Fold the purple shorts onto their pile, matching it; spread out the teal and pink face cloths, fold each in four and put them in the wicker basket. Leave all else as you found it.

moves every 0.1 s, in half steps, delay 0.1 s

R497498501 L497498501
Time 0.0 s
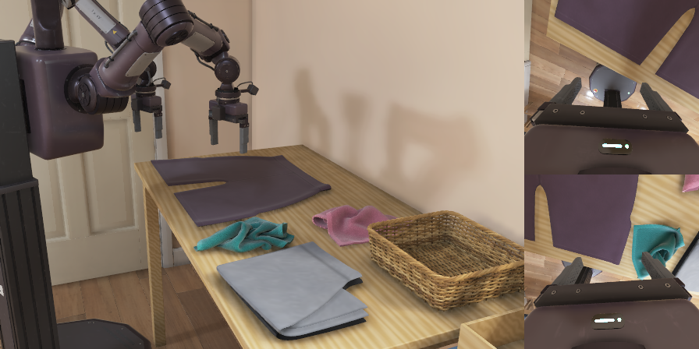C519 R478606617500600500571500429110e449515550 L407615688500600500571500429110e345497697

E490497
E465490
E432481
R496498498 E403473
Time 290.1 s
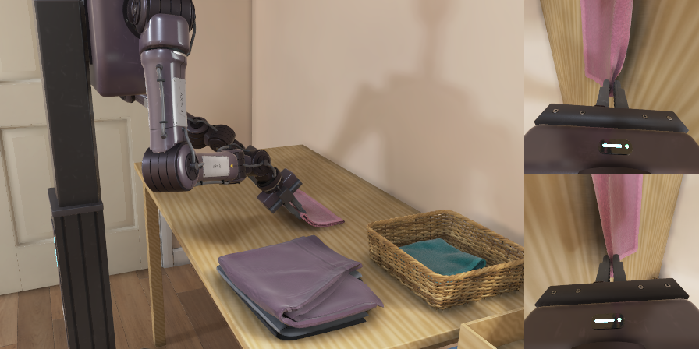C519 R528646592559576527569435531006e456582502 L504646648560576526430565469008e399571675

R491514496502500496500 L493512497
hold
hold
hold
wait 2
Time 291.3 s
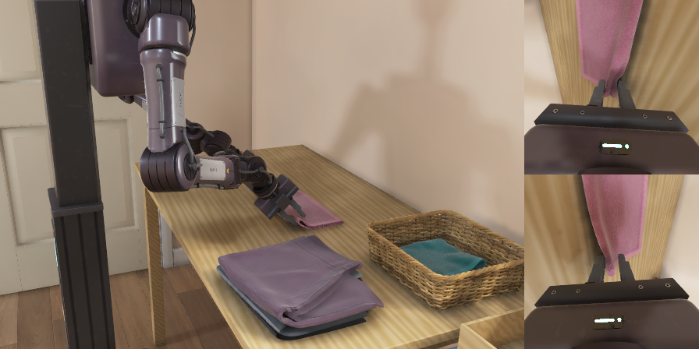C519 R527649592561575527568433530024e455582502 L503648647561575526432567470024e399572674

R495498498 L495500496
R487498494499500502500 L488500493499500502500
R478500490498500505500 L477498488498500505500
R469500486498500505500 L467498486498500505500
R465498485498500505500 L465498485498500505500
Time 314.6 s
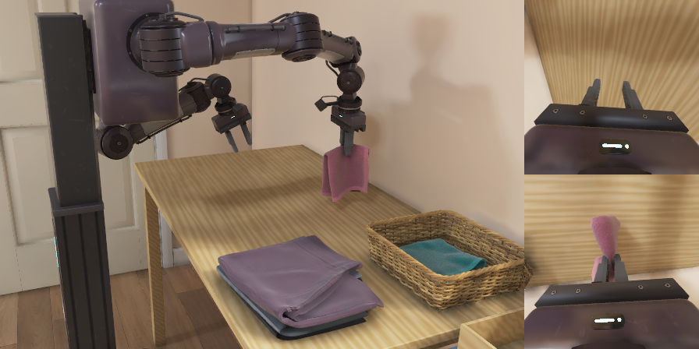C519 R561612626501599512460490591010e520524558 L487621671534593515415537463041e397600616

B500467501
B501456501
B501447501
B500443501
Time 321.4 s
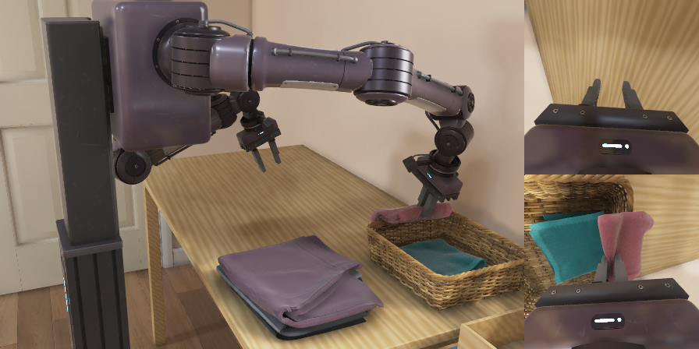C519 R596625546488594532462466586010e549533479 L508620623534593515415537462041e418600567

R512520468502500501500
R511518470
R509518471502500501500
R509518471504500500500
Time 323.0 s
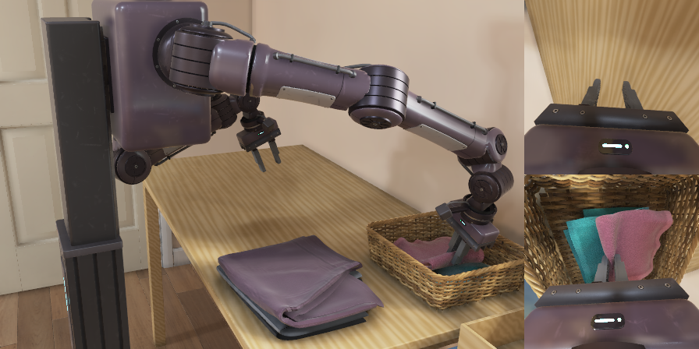C519 R607641522488594532462466586010e548542479 L508620623534593516415537462041e418600567

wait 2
R494496499
hold
R494496499
hold
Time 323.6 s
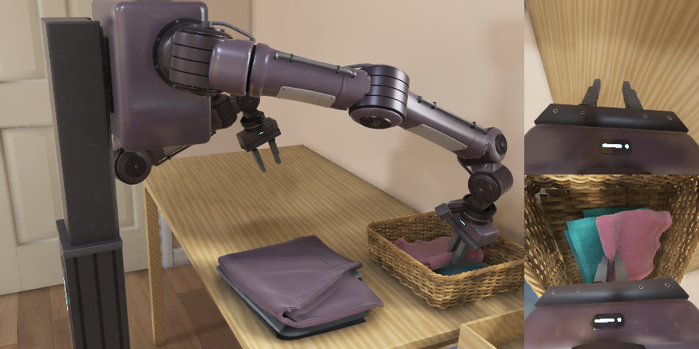C519 R606641522488594532462466586010e548542478 L508621623534593515415537462041e418600567

R496496500
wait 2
R496498498500500500518
R497498497
R500498491498500499500
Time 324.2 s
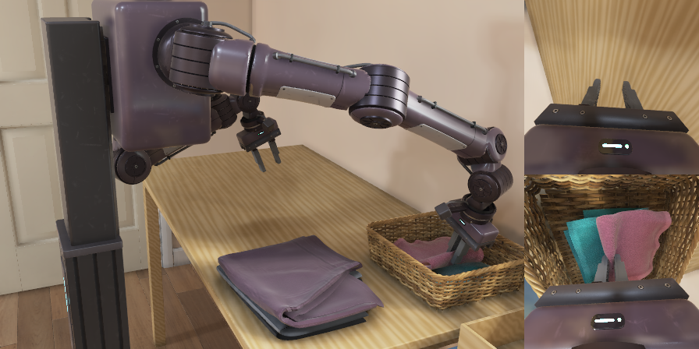C519 R606641522488594532462466586010e548541478 L508621623534593515415537462041e418600567

R502496486496500498500
R505494480495500498500
R506494476495500496500
R505494478495500496500
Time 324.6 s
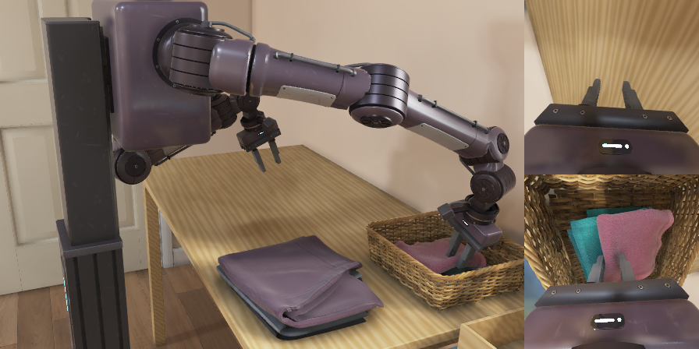C519 R608641519488595529461469587028e548541478 L508621623534593515415537462041e418600567

R504492482495500498500
R501482487493500497500
R499472493494500495500
R498460495495502496503
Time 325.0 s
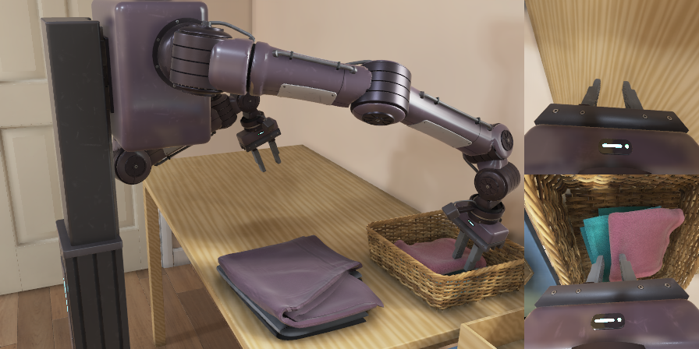C519 R609639515491596525460473588028e548539477 L508621623534593516415537462041e418600567

R495452496495502496509
R493450501494500495500
R489450504492500494513
R484450510490500493500
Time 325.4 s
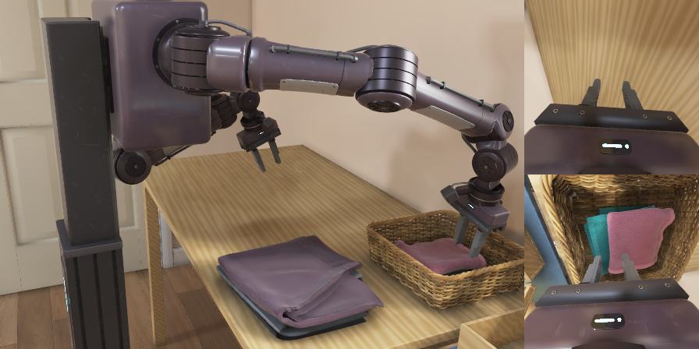C519 R610631514494597522460478589037e549532470 L508620623534593516415537462041e418600567

R477446516491500491506
R473442521493500492500
R473444521492500494500
R483466514
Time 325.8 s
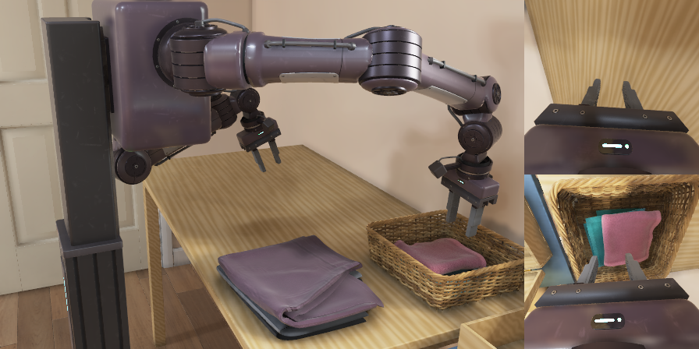C519 R606620516500599515459486590050e548524464 L508621623534593515415537462041e418600567

hold
hold
hold
hold
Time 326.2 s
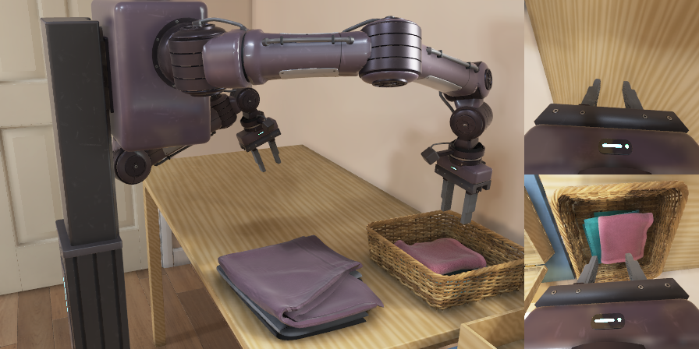C519 R604614519502599512459490591050e548522464 L508621623534593515415537462041e419600567

hold
R476474515499500497510 L491490511500500500510
R461454528498502495500 L487482518
R469464519 L489486515e512502503
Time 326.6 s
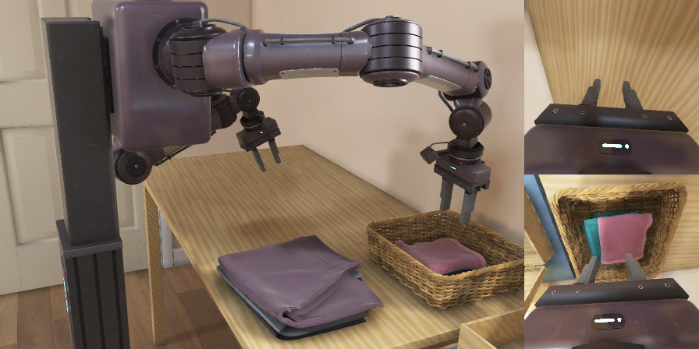C519 R602612520502599512459490591050e547521463 L507620624534593516415537462041e419600566

R488488508 Le495502515
R495498502499500502520 L499500502500500500510e491502520
R483486512498498499500 L497494507e497504516
R466466526497500497510e498478504 L488486517500500500510e510504507
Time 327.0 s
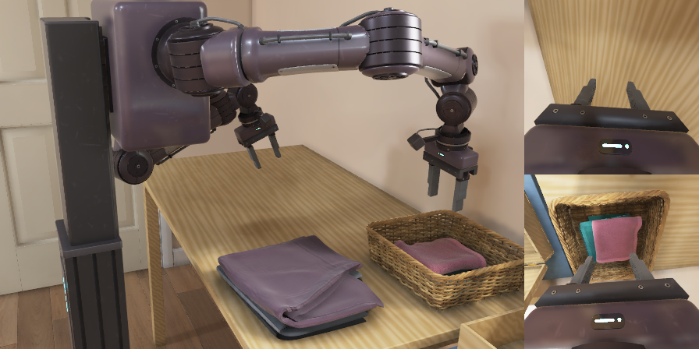C519 R598608523504599511460491591070e547519462 L506618626534593515415537462060e420600567

R453456536498500495500 L485480519e521502498
R450460539498500495504 L485482519501500498505e522500499
R451470540497502497500e500478520 L490484517e520502500
R455476541499502497503e499474526 L492488514500500500505e518502504
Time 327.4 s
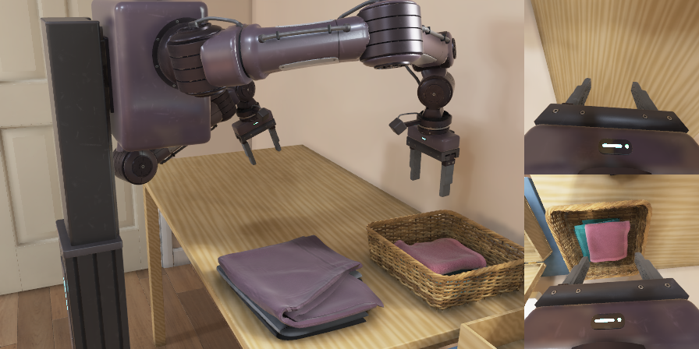C519 R590600530507599510459494591084e546514462 L504615630534593516416538462075e422601567

R457480542499502497500e500480524 L491488516e515502507
R454480543501502498504e501482527 L489486515500500500505e513502510
R452480544501502498500e499480530 L488488512e511502509
R452482542499504497504 L490488513500500500505e511502509
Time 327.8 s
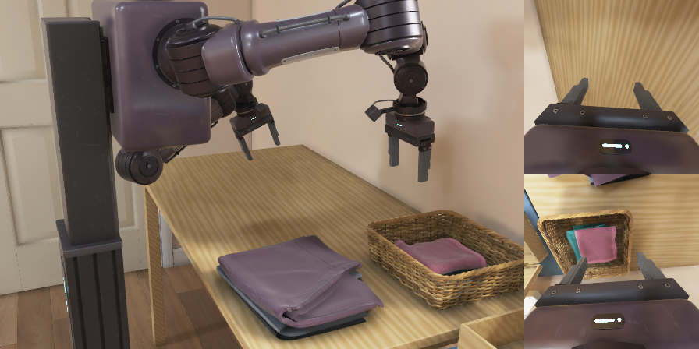C519 R580595539510599509461496592091e546509467 L502612633534593515415538462085e425601567

R454484543e499480537 L492488512e512502512
R456486544501502498504e497474540 L492490512500500500505e509502513
R456488544499502497500 L491490511e508502512
R456488544499502497503 L491490509500500500505e509502509
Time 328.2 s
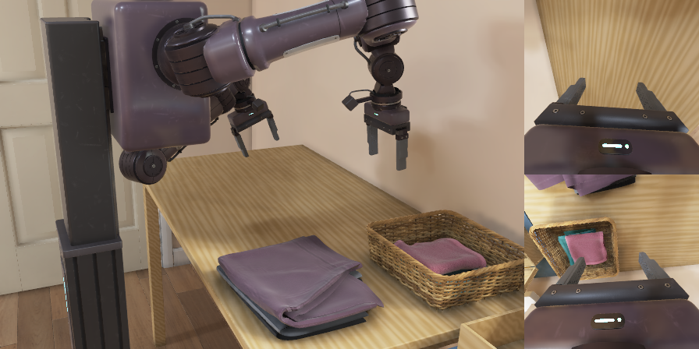C519 R572592548511599508463497593099e545504474 L501610635534593515415538462095e427601568

R457488547501504498500 L492490507e510500507
R457490546501504498504e490480551 L492492507500500500505e510500507
R457492546499502497500e487476553 L493492506
R456492548499502497504e489486554 L496494505500500500505
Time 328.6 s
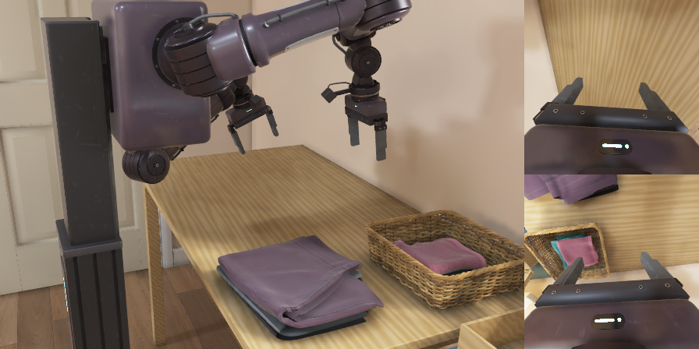C519 R561590559513599508465497594106e544501483 L499608638534593515415537462105e429601569

R458494549501502498500 L496494505
R461496548501502498500 L497496503
R472500533501502498500
R486500511
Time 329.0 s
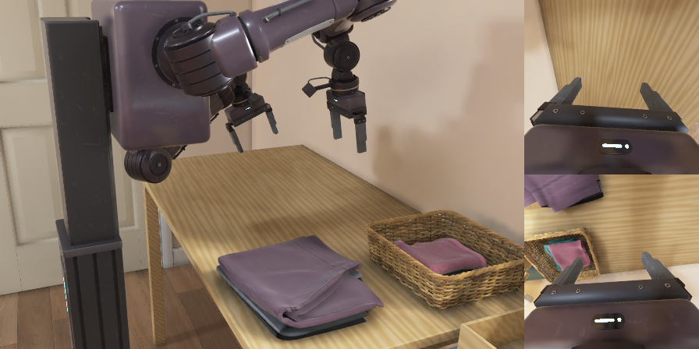C519 R553589570515599507467499594110e542499495 L499607639534593515415537462110e430601570

R496498498 L497498497
L497498497
hold
hold
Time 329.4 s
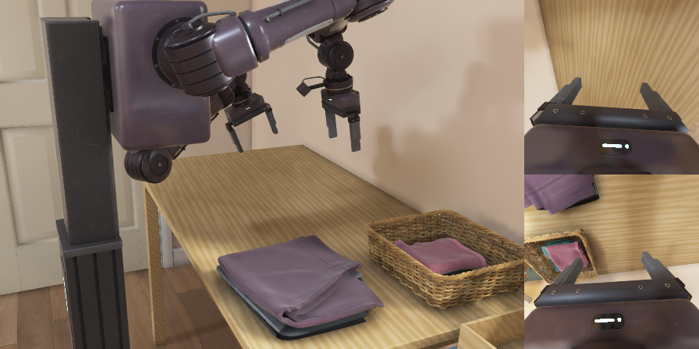C519 R551589572516598507467498594110e542499496 L499607639534593515415537462110e430601570

hold
R501500498
R502500496
hold
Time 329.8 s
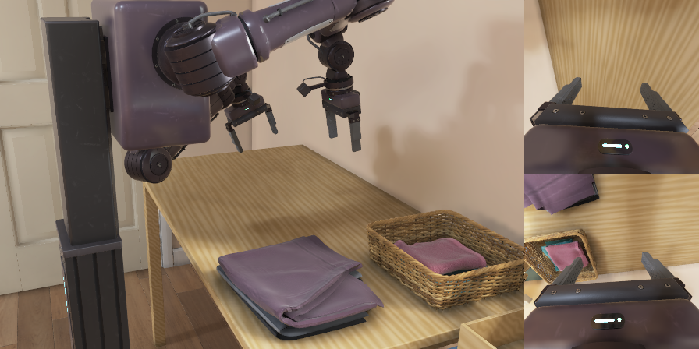C519 R551589572516598507467498594110e542499496 L499607639534593515415537462110e430601570

hold
hold
hold
hold
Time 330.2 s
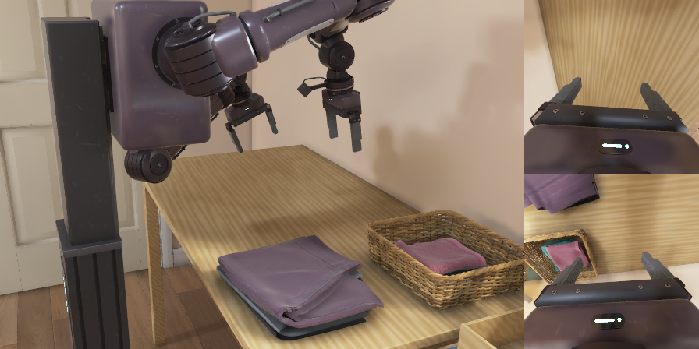C519 R551589572516598507467498594110e542499496 L499607639534593515415537462110e430601570

hold
hold
hold
hold
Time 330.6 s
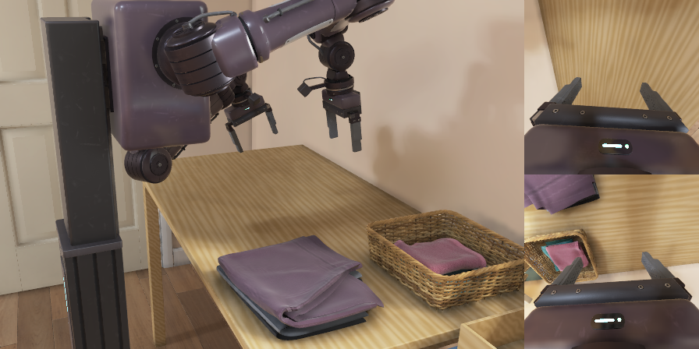C519 R551589572516598507467498594110e542499496 L499607639534593515415537462110e430601570

done
